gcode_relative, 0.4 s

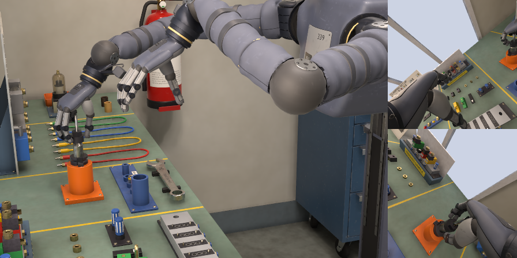R 678 -211 166, 0 -1 -100, 92 39 -1, 37, tips 15 21 124, 24 73 125, 6 73 125, -10 40 63, -22 40 58. L 541 117 334, 0 0 -100, -100 0 0, 96, tips 15 12 123, 21 -106 124, 4 -106 125, -13 -107 122, -28 -104 102. Base. Camera 776 1385 697, -23 -92 -31, -97 25 -2

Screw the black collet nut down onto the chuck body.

T1 G91 G1 X-0.1 Y-0.2 Z-0.1 A0.1 B0.2 C32.0 S26.9
T1 M100 (thumb) 0.0 1.7 0.0
T1 M100 (index) 0.0 -6.8 0.1
T1 M100 (middle) 0.0 -7.8 0.1
T1 M100 (ring) 0.0 -0.1 2.8
T1 M100 (little) 0.8 -1.0 1.1
